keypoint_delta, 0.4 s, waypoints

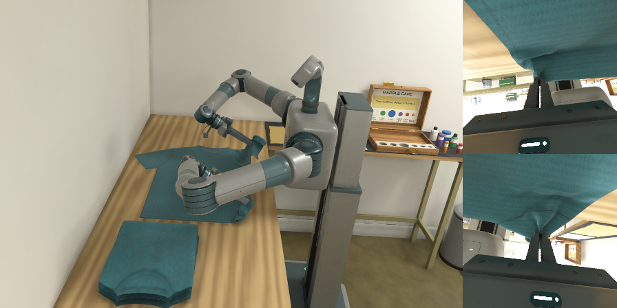R 140 863 1931, 87 50 -1, 1 0 100, 5. L 112 899 1458, 87 50 0, 1 0 100, 4. Base. Camera 977, 3 44 90, 100 -6 0

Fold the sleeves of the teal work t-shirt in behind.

R489503500502498496502497505 L493503500502498505502498496 B500500500
